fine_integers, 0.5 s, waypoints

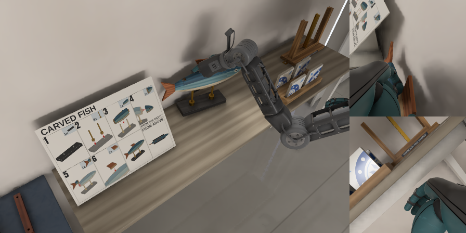R 170 -72 721, 71 67 -22, 70 -72 3, 51, tips 15 14 124, 21 79 126, 4 80 125, -13 80 121. L 667 358 1025, 55 -59 -59, -47 -80 37, 28, tips 19 -18 107, 16 -77 108, 6 -45 62, -10 -44 55. Base. Camera 220 1144 1716, 40 -53 -75, -80 -60 0
17042,-7202,72079,-19870,-8329,-16113,5059,1506,1413,12420,2093,7932,12556,442,8011,12530,-1269,7977,12150,66719,35783,102536,23606,-4168,9678,2803,1901,-1811,10703,1598,-7688,10781,609,-4540,6226,-995,-4365,5540,0,0,0

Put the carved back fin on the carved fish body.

17046,-7192,72065,-19869,-8327,-16115,5043,1502,1422,12421,2092,7916,12554,442,7995,12526,-1264,8015,12147,66526,35863,102603,23359,-3733,9686,1328,1837,-2449,10463,1712,-6892,10661,611,-4542,6218,-994,-4372,5542,1,5,0
